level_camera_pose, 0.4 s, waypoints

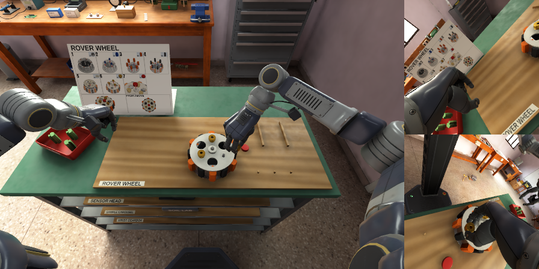R 118 512 347, 0 100 0, -79 0 -62, 18, tips 15 30 124, 24 62 125, 6 64 125, -10 42 56, -22 42 51. L -295 464 366, 0 100 0, -26 0 -96, 17, tips 15 -25 124, 15 -69 126, 6 -43 74, -10 -40 66, -21 -39 59. Base. Head 0 52. Camera 637, 0 79 61, 100 0 0
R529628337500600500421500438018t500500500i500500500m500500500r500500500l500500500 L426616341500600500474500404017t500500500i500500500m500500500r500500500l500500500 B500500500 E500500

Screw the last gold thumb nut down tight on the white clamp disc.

R520629336500600499474499403003t501515495i499491497m500493497l501499500 Ll500500501
